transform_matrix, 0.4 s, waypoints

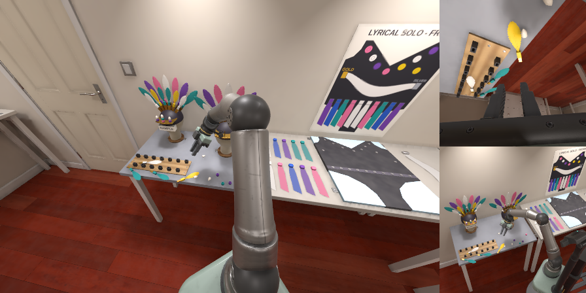R 578 -24 169, 3 58 -81, -100 5 0, 23. Base. Head -27 40. Camera 8 111 680, 68 -35 -64, -45 -89 0
matrix: -0.042 -0.999 0.030 0.578 -0.811 0.051 0.582 -0.024 -0.583 0.000 -0.812 0.169; gripper: 0.023
base: 0.000 0.000 0.000
head: -0.472 0.697

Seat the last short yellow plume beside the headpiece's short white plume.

matrix: -0.034 -0.999 0.025 0.577 -0.812 0.042 0.582 -0.022 -0.583 0.000 -0.813 0.105
